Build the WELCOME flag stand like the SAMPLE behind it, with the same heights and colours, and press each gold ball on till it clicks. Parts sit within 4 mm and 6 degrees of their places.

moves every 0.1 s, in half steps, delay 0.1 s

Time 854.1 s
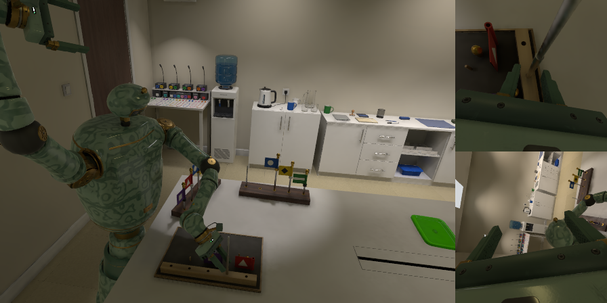C524 R399503454563521575528583453110e374563410 L502709450563571468455501411037e480645535

L512512495499502502500
hold
hold
hold
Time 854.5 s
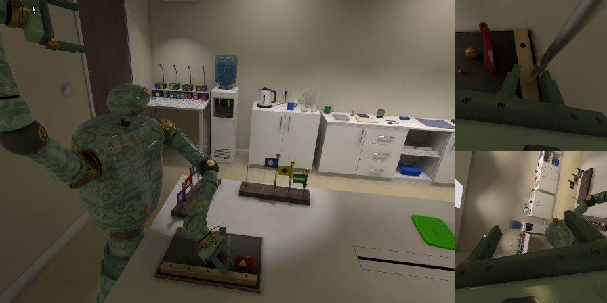C524 R399503454563521575528583453110e374563410 L504711449562571467454500411037e479646534

L500498500500500500463
hold
hold
hold
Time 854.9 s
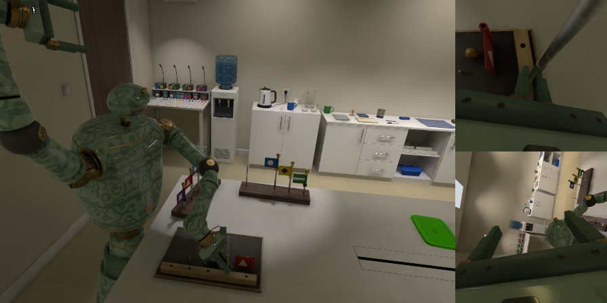C524 R399503454563521575528583453110e374563410 L504711449562571467454500411009e479646534

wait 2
L499488502
L499474502
L500456500
L499444507500498500500e518468507
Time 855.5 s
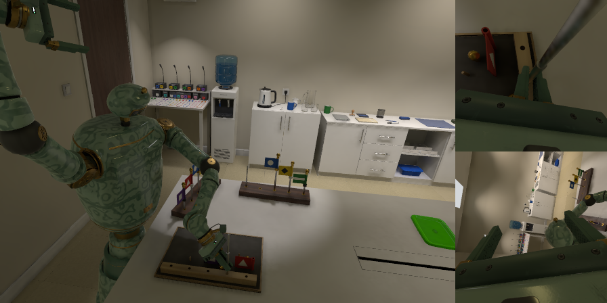C524 R399503454563521575528583453110e374563410 L504708449562571467454500411009e480644534

L501442540500488500500e528470526
L506454578500476500500e534480546
L520472605500468500500
L534482613500464500500
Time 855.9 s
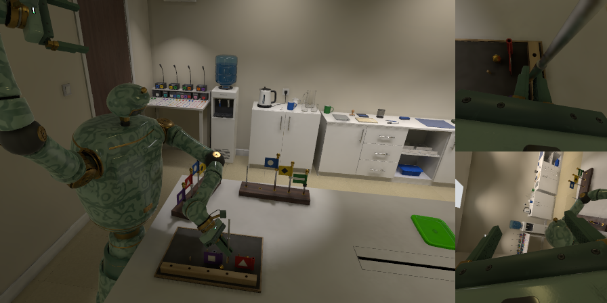C524 R399503454563521575528583453110e374563410 L505697460566571474463499407009e486639540

L540492615503462500500
L542496615503462500500
L544498614500460500500
L545500615500460500500e518494564
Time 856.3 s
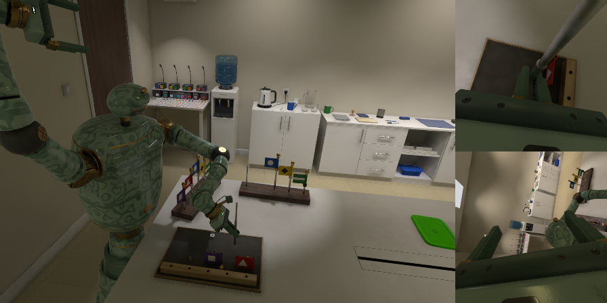C524 R399503454563521575528583453110e374563410 L513695484570571492489500401009e492639554

L544502616502462501500e516490562
L542500615502462501500
L544500614500460500500
L544500614501460498500
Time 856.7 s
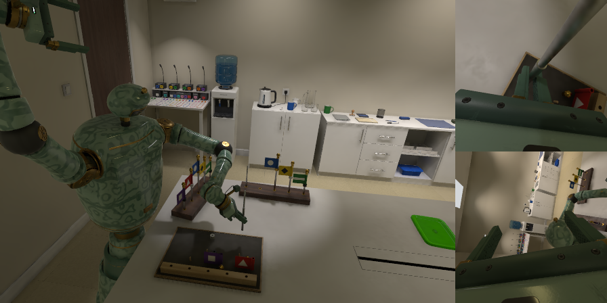C524 R399503454563521575528583453110e374563410 L523695507569571511516499401009e495637569

L541500614501462498500
L541500614502462501500
L541500611502462501500
L541498611500462500500
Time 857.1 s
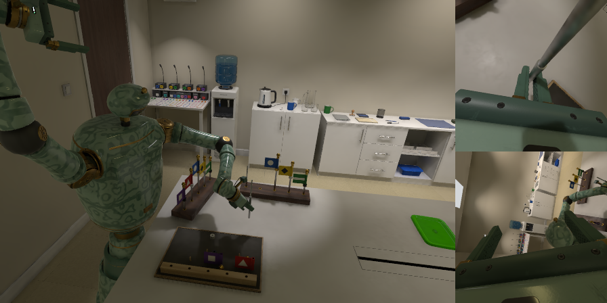C524 R399503454563521575528583453110e374563410 L532695531563571530543500410009e496636582

L541498611500462500500
L541498611500464500500
L539500610501464498500
L536500610501464498500e491486542
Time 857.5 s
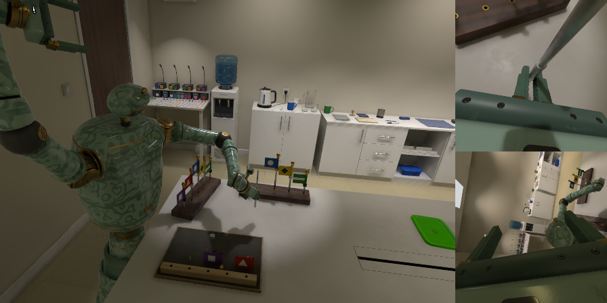C524 R399503454563521575528583453110e374563410 L541695554553571546566500425009e495634594

L538500609500464500500
L539500607500466500500
L538504609500468500500
L536506607500470500500
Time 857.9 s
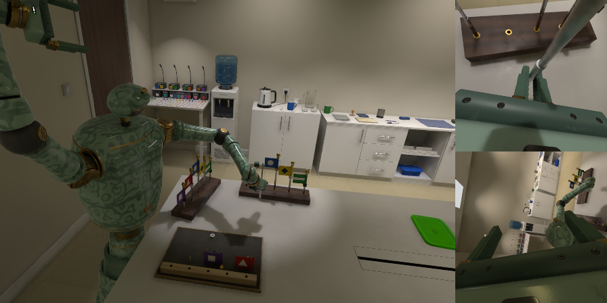C524 R399503454563521575528583453110e374563410 L549696577539571558583500444009e493632602

L537510606500474500500
L535514602501478498500
L531516582501486498500
L523514560
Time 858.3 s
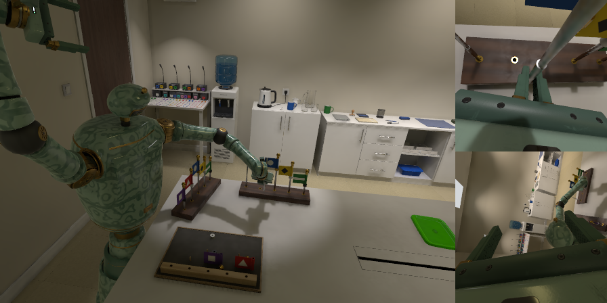C524 R399503454563521575528583453110e374563410 L557699599527571565592500461009e491633607

L512508533
L502502510500500500500
hold
hold
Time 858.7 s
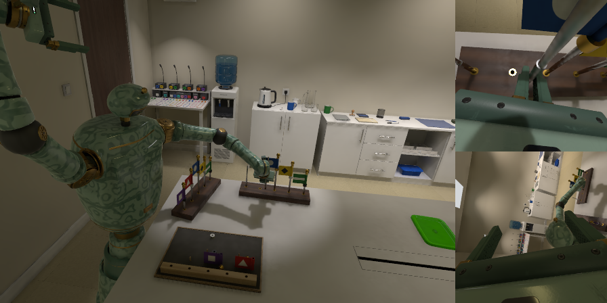C524 R399503454563521575528583453110e374563410 L560700605526571565593500462009e490634608

hold
hold
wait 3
L489504514
L477510528
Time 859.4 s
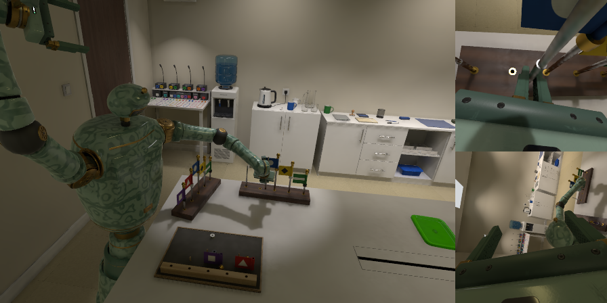C524 R399503454563521575528583453110e374563410 L559700605527571565592500462009e490634607

L471516538
L471516541
L480510530
L489504517
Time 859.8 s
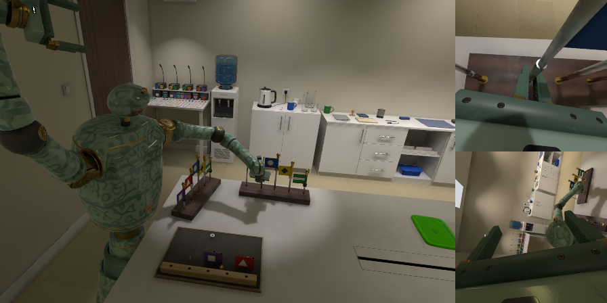C524 R399503454563521575528583453110e374563410 L554703613527571565593500462009e487633614

L496506505e500494500
L499510502
L500510500
L498510499
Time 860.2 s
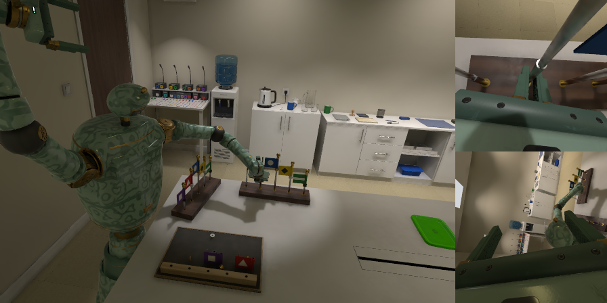C524 R399503454563521575528583453110e374563410 L553705614526571565593501462009e486633615

hold
hold
hold
L500514500
L500526500
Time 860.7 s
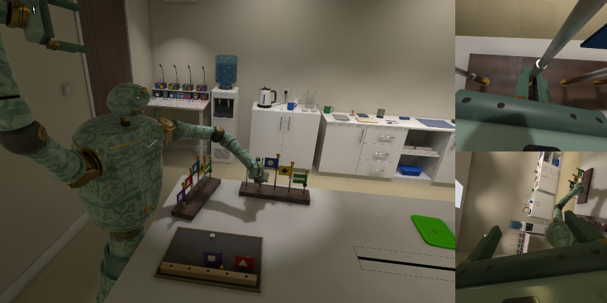C524 R399503454563521575528583453110e374563410 L553706614526571565593500462009e486633615

L500526500
L499516502
L498508499
hold
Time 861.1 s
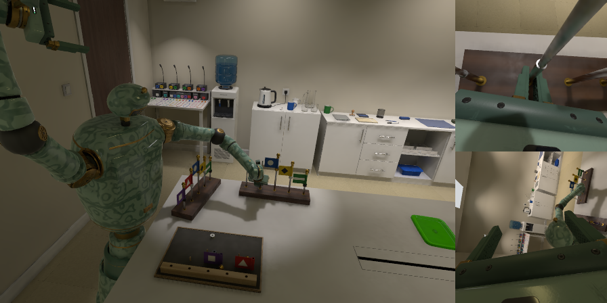C524 R399503454563521575528583453110e374563410 L553711614526571565593501462009e487636613

hold
hold
L499500502498500499528
hold
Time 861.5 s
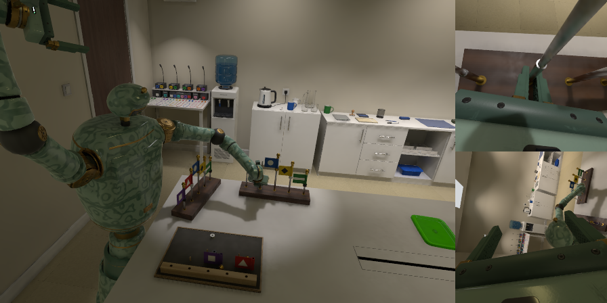C524 R399503454563521575528583453110e374563410 L553711614526571565593500462009e487636613

hold
hold
hold
hold
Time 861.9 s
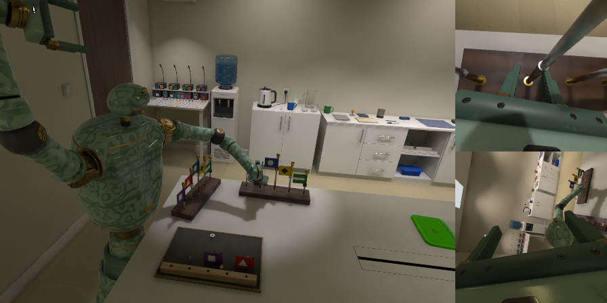C524 R399503454563521575528583453110e374563410 L553711614527571565593500462037e486636613

hold
L500500500
hold
hold
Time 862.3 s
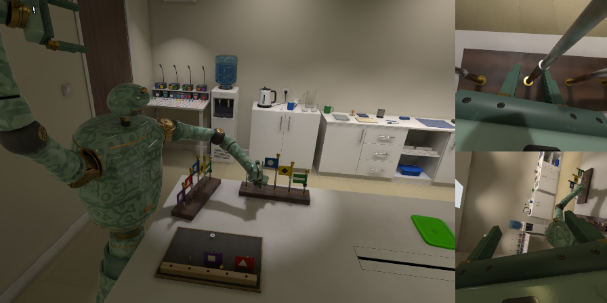C524 R399503454563521575528583453110e374563410 L553712614527571565593500462037e486636613

hold
hold
hold
hold
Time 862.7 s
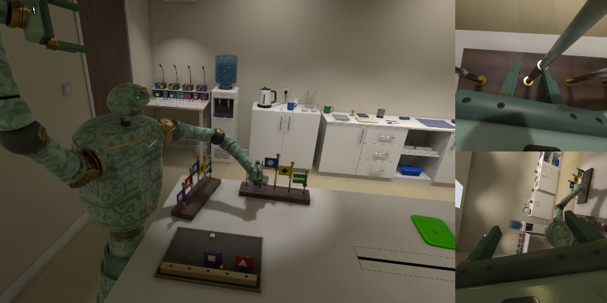C524 R399503454563521575528583453110e374563410 L553712614527571565593500462037e486636613

hold
hold
L489478473500502500500
L477460443500504500500
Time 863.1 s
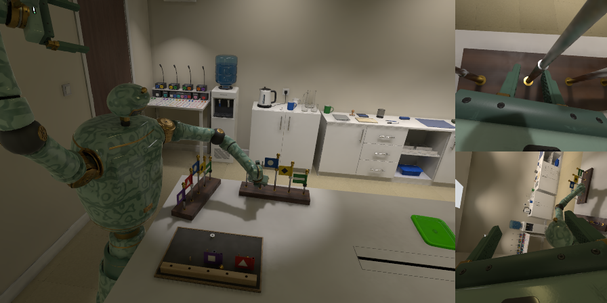C524 R399503454563521575528583453110e374563410 L553711614527571565593500462037e486636613

L471456416499508502500
L468466404497512503500
L466478397497514503500
L466486394496516502500e517496470
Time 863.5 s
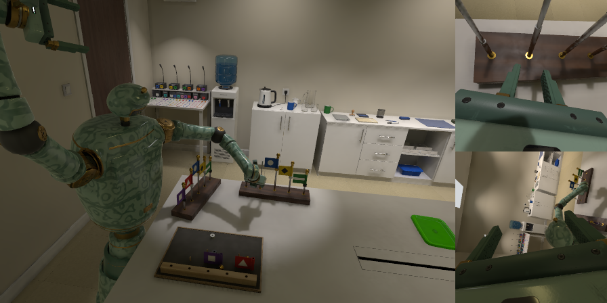C524 R399503454563521575528583453110e374563410 L547703596531572562589500455037e487634613

L464492393495518503500
L462498391495520503500
L460504392496520505500
L459506396496520505500
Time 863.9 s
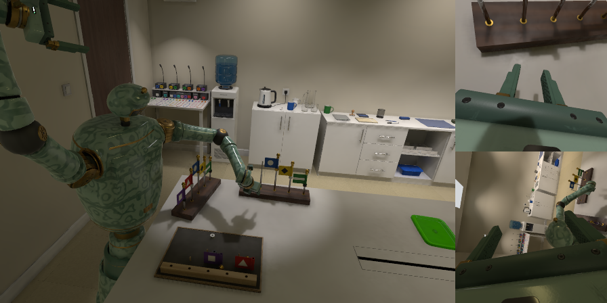C524 R399503454563521575528583453110e374563410 L539702573538575555583500444037e491634606

L453504397495522506500
L448504400493522505500
L441504405495522503500
L436506408496522505500
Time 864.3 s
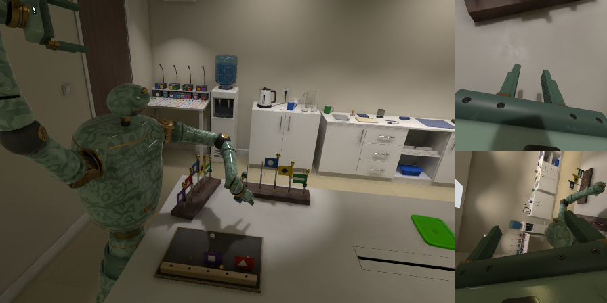C524 R399503454563521575528583453110e374563410 L528703551543578546573500431037e494636595

L430506412496520505500
L426504416496520505500
L420504421496520505500
L416504426495520506500
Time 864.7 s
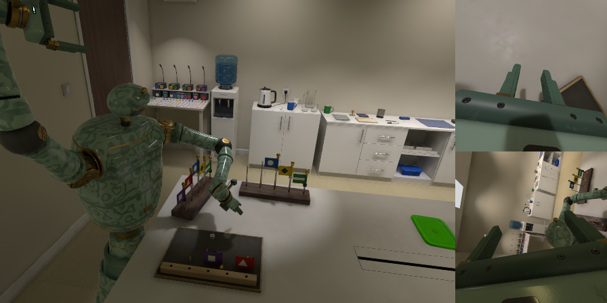C524 R399503454563521575528583453110e374563410 L513704533547580537561501421037e495639583

L413506429495522506500
L412508430496522505500
L414514432498520506500
L418520433498518506500
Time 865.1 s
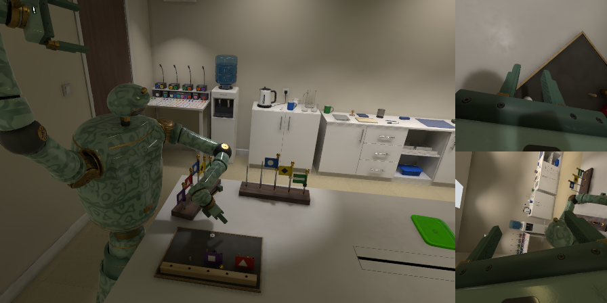C524 R399503454563521575528583453110e374563410 L495706518549583527548500412037e494641570

L438528449496516505500
L460530467497512503500
L483520486
L494508495
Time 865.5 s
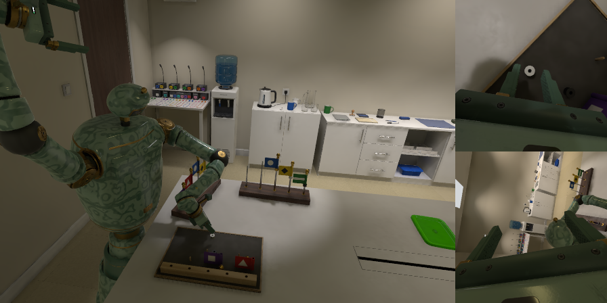C524 R399503454563521575528583453110e374563410 L483712508549585521539500408037e491646559

hold
hold
L502498501
hold
L504510501
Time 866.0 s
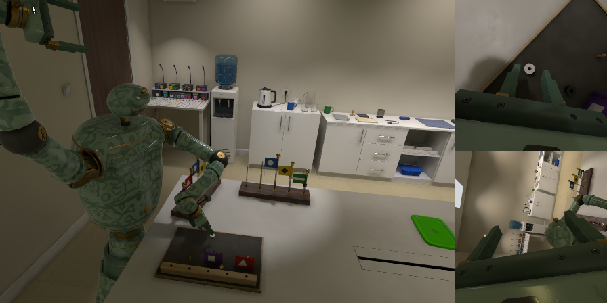C524 R399503454563521575528583453110e374563410 L483712508549585521539500408037e490647558

L511532506
L514546509
L513544506
L509532505
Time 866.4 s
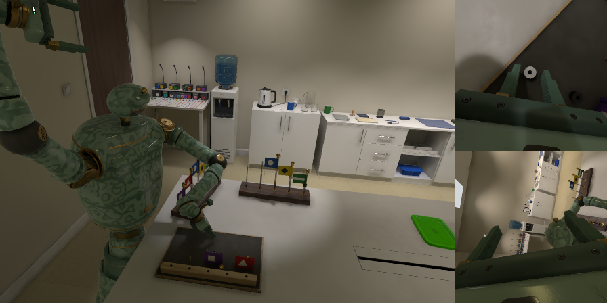C524 R399503454563521575528583453110e374563410 L485719509549585521539500408037e489650560

L503514503
hold
hold
L500500500500500500463
hold
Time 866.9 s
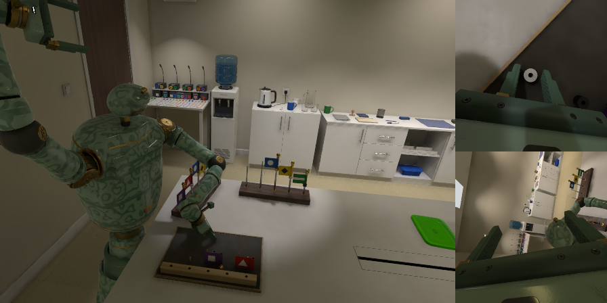C524 R399503454563521575528583453110e374563410 L486722510549585521539500408037e488653561

hold
hold
hold
hold
L508464506500506500500
